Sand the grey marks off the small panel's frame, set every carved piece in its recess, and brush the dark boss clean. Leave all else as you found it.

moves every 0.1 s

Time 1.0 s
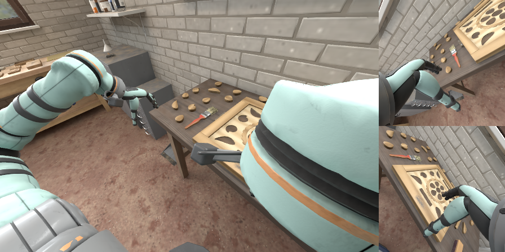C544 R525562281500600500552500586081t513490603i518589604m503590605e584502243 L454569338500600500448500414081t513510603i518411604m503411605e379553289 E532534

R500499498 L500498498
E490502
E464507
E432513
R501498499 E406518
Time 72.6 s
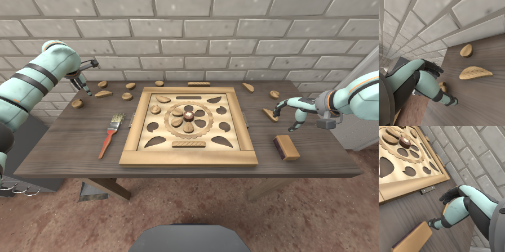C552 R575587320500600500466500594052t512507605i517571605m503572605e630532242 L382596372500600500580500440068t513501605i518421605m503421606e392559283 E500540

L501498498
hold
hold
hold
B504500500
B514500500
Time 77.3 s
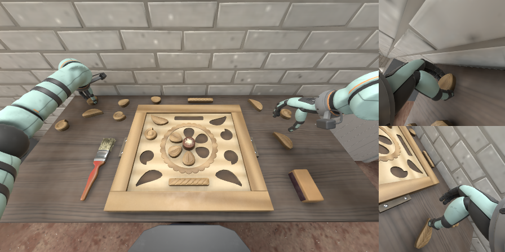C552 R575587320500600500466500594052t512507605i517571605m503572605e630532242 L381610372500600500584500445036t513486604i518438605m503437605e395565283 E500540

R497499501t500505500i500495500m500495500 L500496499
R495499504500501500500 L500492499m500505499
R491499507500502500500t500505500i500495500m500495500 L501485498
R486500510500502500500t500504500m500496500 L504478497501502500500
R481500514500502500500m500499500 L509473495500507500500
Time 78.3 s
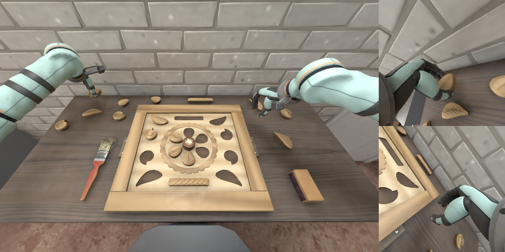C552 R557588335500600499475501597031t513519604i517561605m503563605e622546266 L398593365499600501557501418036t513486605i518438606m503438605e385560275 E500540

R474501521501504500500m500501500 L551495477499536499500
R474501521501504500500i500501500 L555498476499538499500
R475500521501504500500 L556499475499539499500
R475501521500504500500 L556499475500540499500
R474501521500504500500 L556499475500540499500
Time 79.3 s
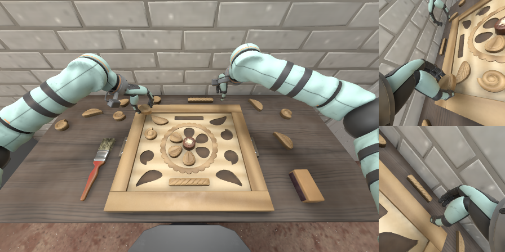C552 R528591360500600499490501599036t513515604i518564605m503564605e592554293 L459593340499600500423499436035t514486605i518438606m503438605e389567277 E500540

R476503520501504500500 L557500475500539499500
R477505519501504500500 L556502476500539499500e540513524
R479508518501503500500 L553504477499537499500e543512522
R481511516501503501500 L549505479499534499500e543509520
R485514512501502501500 L540507482500527500500
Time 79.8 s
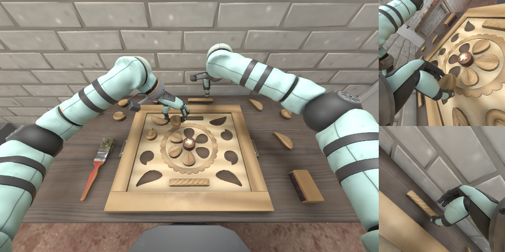C552 R515596371500600499497501600036t513515604i518564605m503564605e574556299 L488595328500600500400500502035t514486605i518438606m503438605e409572290 E500540

R489516509501502500500 L530509486500520500500
R492514506 L519508491500513499500
R496512502 L510506494500508499500
R499508500 L504504497
R500505499 L501503498
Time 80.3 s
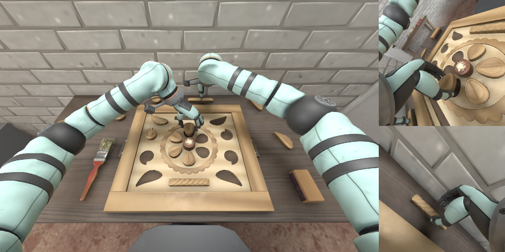C552 R511603374500600500499500600036t513515604i518564605m503564605e567560300 L498600323500600500403500525035t514486605i518438606m503438605e419575292 E500540

L500501499
hold
hold
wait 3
R501498498
hold
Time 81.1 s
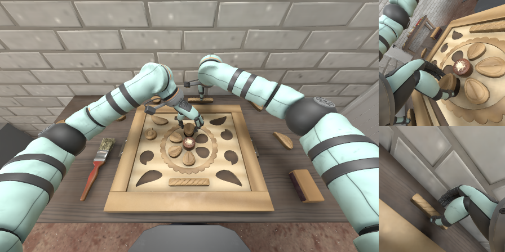C552 R511604374500600500499500600036t513515604i518564605m503564605e568560300 L498600323500600500403500525035t514486605i518438606m503438605e419575292 E500540

hold
hold
R500503499t500505500i500495500m500495500 L500502499500499500500t500486498
R500508498 L499505499500497500500
R501510498500501500500t500505500m500495500 L499507499500497500500t500487498i499509498
R501509498t500504500i500496500m500495500 L499507500
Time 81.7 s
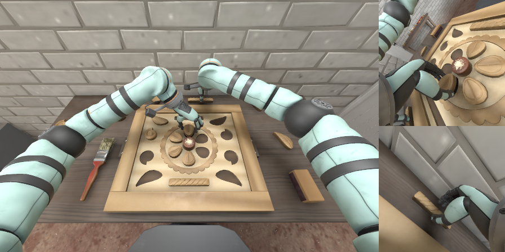C552 R511608374500600500499500600027t513519604i518559605m503559605e567562300 L498603324500600500402500522036t513486605i518438606m503438605e418577291 E500540

R500506498t500504500i500496500m500495500 L500506499501499500500t501488498
R500503499t500504500i500496500m500495500 L500505499i499508498
Rt500504500i500495500m500495500 L500503499
Rt500504500i500495500m500495500
Rt500499500i500495500m500501500 L500499499
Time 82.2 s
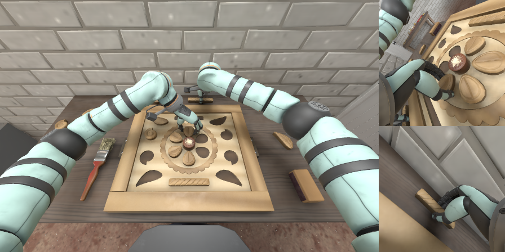C552 R511610374500600500499500600018t513523605i518553605m503553606e567563300 L498606324500600500402500521036t513486605i517438605m503438605e418579290 E500540

Rt500503499i500499499m500499499 L500499499
Rt500508498i500497499m500498499
Rt501513497i500495498m500496499
Lt501491499i500506499m500503499
R500495498i499493498m501495498 L500498499t500497500i500502500m500501500
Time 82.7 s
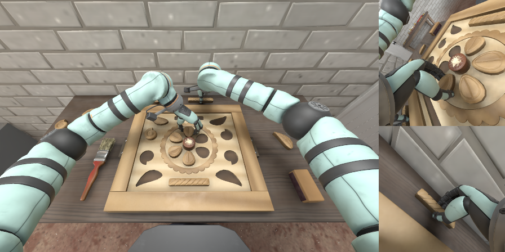C552 R511610374500600500499500600016t513525604i518553605m503553605e567563300 L498606324500600500402500521036t513486605i517438605m503438605e418579290 E500540

R500491498 Lt500501500i500499500m500499500
R500485498 L500497499t500501500i500499500m500499500
R500478498 Lt500502500i500498500m500498500
R499474496 L500495498t500502500i500498500m500497500
R498473493e501485502 L500493498t500505500i500494500m500494500
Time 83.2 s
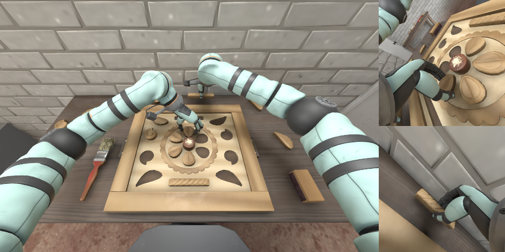C552 R511601373500600500499500600016t513525605i517553605m504553605e568559300 L498605324500600500402500521041t513489605i517436606m503435605e418578291 E500540

R497476491 L497489499500499500500t500509500i500489500m500489500
R496480489 L493484500500497500500t500510500i500487500m500488500
R495486487 L484481500500492500500
R494491487 L473480501500486500500
R494495486 L459483503500480500500
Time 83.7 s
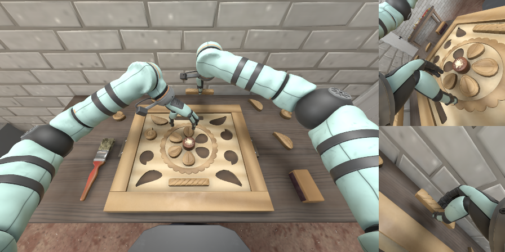C552 R508593367500600500499500600016t513524605i517553605m504553605e570554300 L490597324500600500400500508065t513499605i517422606m503422606e410573289 E500540

R494497486 L448486504500475500500
R494498486 L441490504499471500500e453493470
R494499486 L437493505499468500500e454493464
R495499486 L435496505500468501500e457489461
R495498486 L435498505500468501500e461487460
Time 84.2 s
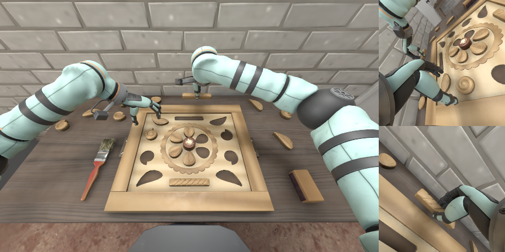C552 R506593361500600500499500600016t513524605i517553605m504553605e572554300 L457593327500600500412500453066t513500605i517422606m503422605e384568271 E500540

R495498487 L436499505500468500500
R495499487 L436499505500467501500
R495498486 L436498505500467501500
R496498486 L436499505500468501500
R496498486 L436499505500468501500
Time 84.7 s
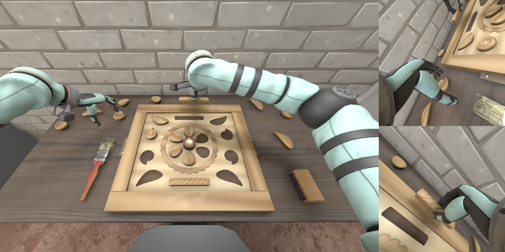C552 R502592353500600500499500600016t513524605i517553605m504553605e572553300 L421592330500600500456501410066t513500605i517422606m503422605e369556249 E500540

R495499487 L435499505500467501500
R495500487 L435501505500467500500
R496502487 L436504505500468500500e497493488
R496504487 L440507505500469501500e499499495
R496505488 L445510504500472501500e500502500
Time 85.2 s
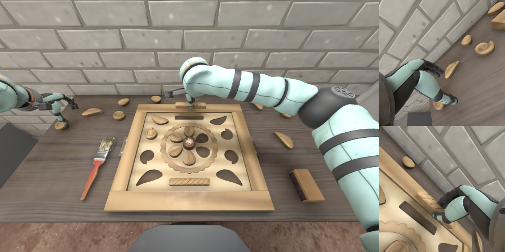C552 R499594346500600500499500600016t513524605i517553605m504553605e572554300 L385594333501600500516500401066t513500605i517422606m503422605e366547239 E500540

R497507490 L454512503500477501500e500510502
R498509492 L465516502499482501500e501515507
R499508495 L478516502500488501500
R500507496 L489513500500493501500
R500505497 L496509499
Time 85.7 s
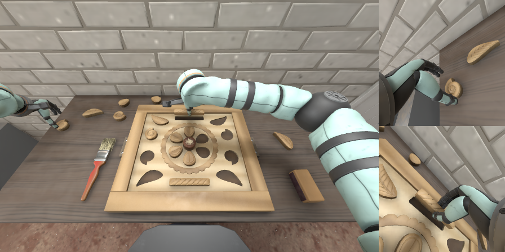C552 R498599343500600500500500600016t513524605i517553605m504553605e571556300 L368603335500600500545500411066t513500605i517422606m503422605e366551240 E500540

R501502498 L500504499
R501500499
L501500498
hold
L501498499
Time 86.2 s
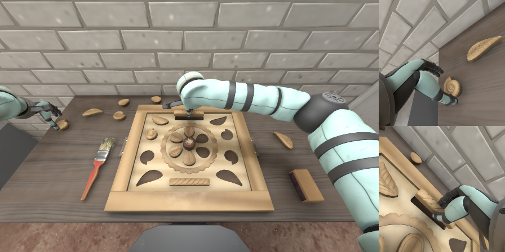C552 R498600343500600500499500600016t513524605i517553605m504553605e571557300 L368604335500600500545500411066t513500605i517422606m503422605e366552240 E500540

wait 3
R502499499 L502498499
hold
hold
R501498499
hold
R501500498500499500500 L501500499500499500500t500497500i500504500m500505500
R501504498500497500500 L501505499500497500500
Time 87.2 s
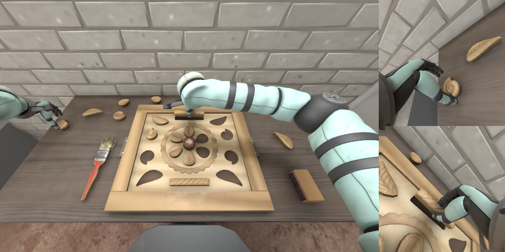C552 R498601343500600500499500600016t513524605i517553605m504553605e571557300 L368605335500600500546500411065t513500605i517422606m503423606e366552240 E500540

R501506498500496500500 L500508499500497500500i500504500m500505500
R501507497 L501509498500498500500t500497500i500504500m500505500
R501507497 L501507498i500504500m500505500
R501505498501499501500 L501504499i500504500m500505500
R501503499 L501501499t500497500i500504500m500505500
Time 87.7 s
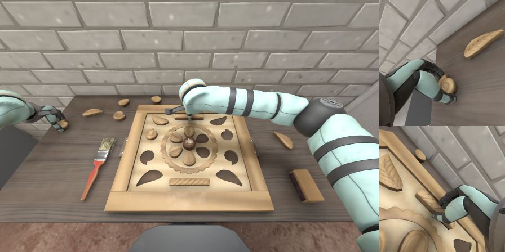C552 R498605343500600500495500600016t513524605i517553605m504553605e573560299 L368610335500600500549500413053t513496605i517429606m503431606e366555241 E500540

R501502499500500500500 L501499499i500504500m500505500
Li500504500m500506500
R501499499 Lt500497500i500505500m500506500
Lt500502500i500505500m500501500
Li500505500
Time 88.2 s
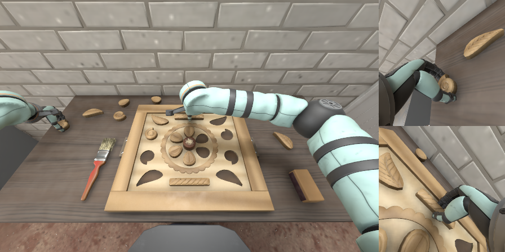C552 R498606343500600500495500600016t513524605i517553605m504553605e572561299 L368610335500600500548500413046t513495605i517435606m503437606e366556241 E500540

Lt500497500i500501500m500502499
Rt500506498i500497499m500498499 Lt500490500i500503500m500504499
R501498499t499500500i500499500m500500501 Lt500485499i500506499m500506499
R501497499t500499500i500501500m500501500 L501496499t500485499i500507499
Rt500499500i500502500m500502500 L501493499t501485498i500509498m501507498
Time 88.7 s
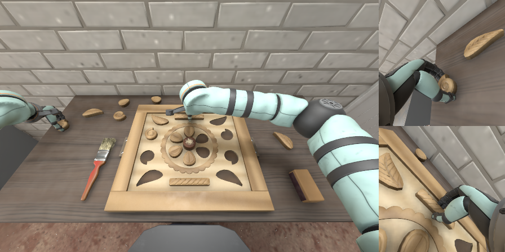C552 R498606343500600500495500600018t513523605i517554605m504553606e573561299 L368609335500600500549500413044t513493605i517436606m503438606e366555241 E500540

R501496499t500498500i500503500m500503500 L501488498
R501494499t500497500i500503500m500503500 L503481498501501500500t501486499
R502491499t500492500i500508500m500509500 L511476496501505500500
R504486499500501500500t500488500i500513500m500513500 L521472494500511500500
R508482501500503500500t500489500i500512500m500513500 L534474491500517500500
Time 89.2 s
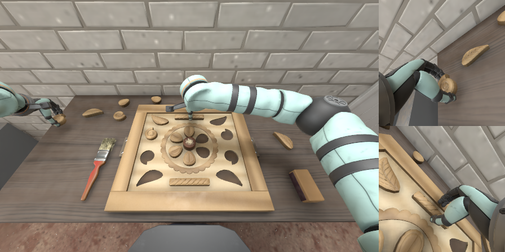C552 R499601343500600500496500600039t513514605i517565606m504565606e573559300 L375598333500600500538500407044t513494605i518437605m504438605e366549239 E500540

R514480503500506500500 L547478489500524500500
R522481505500509500500 L558483486499531500500
R529484508500512500500 L566488484499536500500
R535488509500515500500 L570494483500538499500
R539492510500517500500 L571497483500538499500
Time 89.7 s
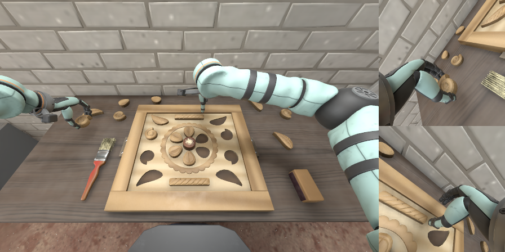C552 R514593347500600500518500598049t513509605i517570605m504570605e580552299 L408593326499600500476500403044t513494605i518437605m504439605e366545238 E500540

R540495511500517500500 L571498483500538499500
R540497511500517500500 L572498483499539499500
R541498511500517500500 L572498483499539499500
R541499511500517500500 L572498483500539499500
R541499511500518499500 L572498483500539499500
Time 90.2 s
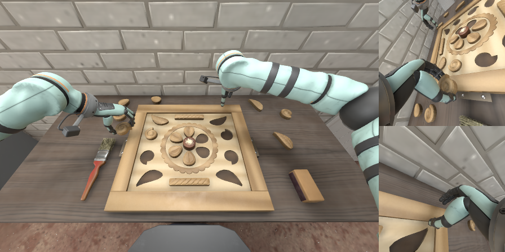C552 R536593354499600500549501587049t513509605i517570605m504570605e589549295 L447593317499600500417499444044t513494605i518437605m504439605e372560255 E500540

R541499511500518499500 L572498483500538499500e538528552
R541498511501517500500 L573498483499539499500e547525553
R540498510501517500500 L572499483500539499500e554518552
R540500510500517499500 L572498483500538499500t502484499m500506499e560512548
R540502511500517499500 L571498483500538500500e568508543
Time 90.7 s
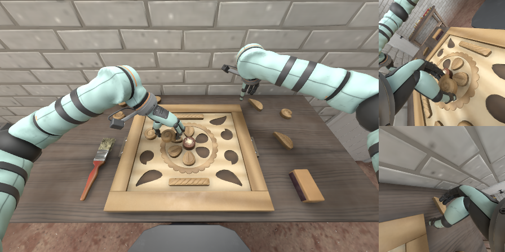C552 R558593361500600500576500565049t513509605i517570605m504571605e594547292 L486592309500600500401500515044t514494605i518437605m504439605e398571283 E500540

R538504510500516500500 L570499483500537500500
R536508509500515500500 L569501482500537499500
R531511508501514500500 L566502483500535499500
R524513506501511499500 L561504485501532499500
R516514503500507499500 L551507487501528499500
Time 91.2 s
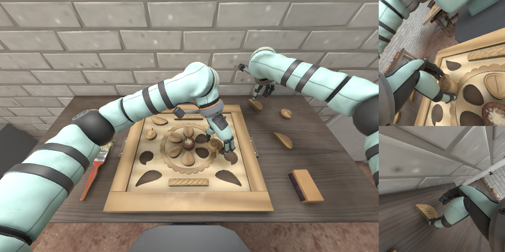C552 R575600366500600500590501544049t513509605i517570605m504571605e594550292 L522595301499600500432500573044t514494605i518437605m503439606e439569297 E500540

R509512501500504500500 L540509489500522499500
R503509500501502500500 L528509492500515499500
R500505499 L515508495501509499500t500485499
R499502499 L506506497501504499500
L501503499
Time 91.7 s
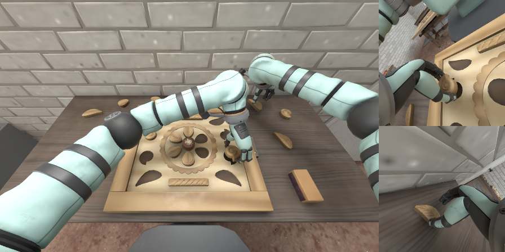C552 R577605367500600500591500542049t513509605i517570605m504571605e594553292 L534600298500600500449500586044t514494605i518437605m503439606e457568296 E500540

L500501500
hold
L499499499
hold
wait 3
R497497498 L497499499t499485499m500506498
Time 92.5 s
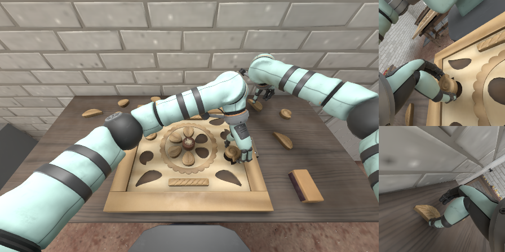C552 R577605367500600500591500542049t513509605i517570605m504571605e594553292 L534600298500600500449500586044t514494605i518437605m503439606e458569295 E500540

hold
hold
hold
R498503498t500502500i500499500m500498500 L499502498500501500500
R497508497t500506500i500495500m500495500 L499505498
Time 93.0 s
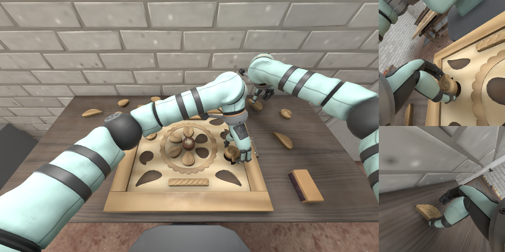C552 R577605367500600500591500542048t513509605i517569605m504570605e594553292 L533601298500600500449500586044t513494605i518437605m503439605e457569295 E500540

R497510497 L499507498500501500500
R497509498500500499500i500495500m500495500 L499507498
R498506498t500504500i500495500m500495500 L499506499
R499502498t500504500i500495500m500495500 L499505499
R500500498t500504500i500495500m500495500
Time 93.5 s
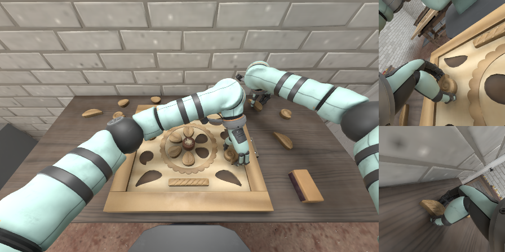C552 R576610366500600500591500542034t513516605i517562605m504562606e593556292 L534605298500600500450500587044t513494605i518437605m503439605e457572294 E500540

Rt500505500i500495500m500495500 L499501499
R499498499t500500499i500497500m500494500
Rt500504499m500499499
Rt500510498i500495499m500498499
Rt501516497i500492498m500498498
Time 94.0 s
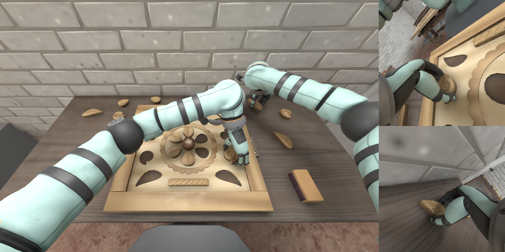C552 R576610367500600500591500542030t513517604i517559606m504560605e593556292 L534606298500600500450500587044t513494605i518437605m503439605e457572294 E500540

R499497499m500496499 Lt500489499i500506499m500505499
R499495499t501515497i500491498m500494499 Lt500496500i500502500m500502500
R499491498t501514497 L499498499t500501500i500499500m500499500
R498484497m500494498 L499497499t500501500i500499500m500498500
R496478496500499500500 L499496498t500502500i500498500m500498500
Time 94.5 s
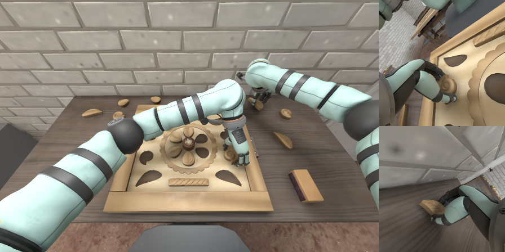C552 R576607366500600500591500542028t513518604i518559606m504559606e593554292 L534606298500600500450500587047t513495605i518435605m503437605e457572294 E500540

R490474493500497500500 L498495498t500502500i500498500m500498500
R484472488500494500500 L498493499t500505500i500493500m500493500
R477475481500491500500 L496489500500498500500t500503500i500492500m500489500
R469480476500488500500 L492485501500496500500t500501500
R463487472499486500500 L483481505500491500500t500497500
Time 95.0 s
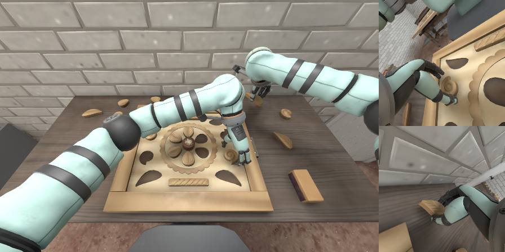C552 R565595359500600501584499554028t513518604i518558606m504559605e597547290 L532601298500600500447500585060t513499605i518427605m503427605e455570296 E500540

R459491470499484500500 L472480510500484500500e466499506
R456495468499483500500 L459482515500476500500i500499500e450503504
R456498467499484500500 L448486519500470500500
R456498467499483500500 L440490522500466500500
R456498467499483500500 L436494524500463500500
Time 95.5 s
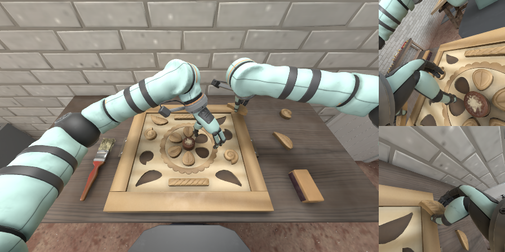C552 R543593341501600501563499578028t513518604i518558606m504559605e596544291 L508593308500600501413500550059t513496605i518426605m503425605e425570296 E500540

R457499467499483501500 L435497524499462500500
R456499467500483501500 L435498524499462500500e439500472
R457499467500483500500 L435498525500462501500e446498468
R458499467499483500500 L436499525500462501500
R458499467499483501500 L436499525500462501500
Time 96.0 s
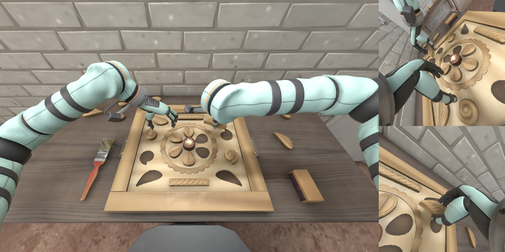C552 R520593324501600501535499594028t513518604i518558606m504559605e586543296 L472593322500600500403500478059t513496605i518426605m503425605e391569279 E500540

R458499467499483501500 L436499524500462501500
R458498468499483500500e468504510 L436498525500462501500
R459499468500483500500e466506509 L436498525500462501500
R459499467500483501500e465506507 L437499525501462501500
R459499468499484501500e464507505 L437499525501462501500
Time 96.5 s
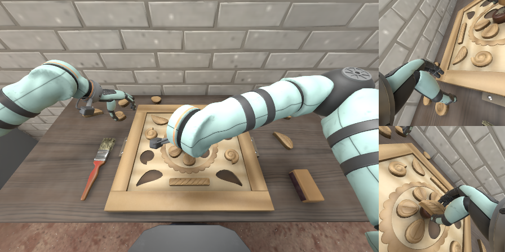C552 R496593305500600500502500600028t513518604i518558606m504559605e568544301 L435592336500600500443500418059t513496605i518426605m503425605e375560262 E500540

R459499468500484500500e464509504 L437500525500462500500
R460502468500483500500 L438503525500462500500
R462504469499484501500 L440507524500464501500
R466505472499486501500 L446510521500467502500
R473507478500488501500t502514497i499490498e475519496 L457512517501473502500
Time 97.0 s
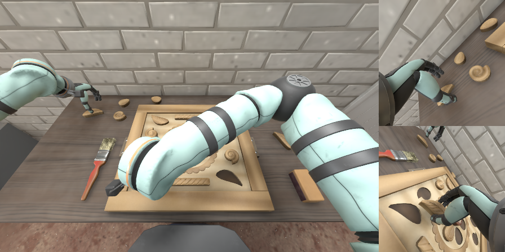C552 R474595289501600500472500596028t513518604i518558606m504559605e547548301 L401596349501600499509499400059t513496605i518426605m503425605e373557258 E500540

R479509483500491501500e482521496 L467515513501479501500
R487509488500494501500e489517496 L479515509500486501500
R494507493e495513498 L490513505500492501500
R498505496500499501500 L497509501
R500503498 L501505500
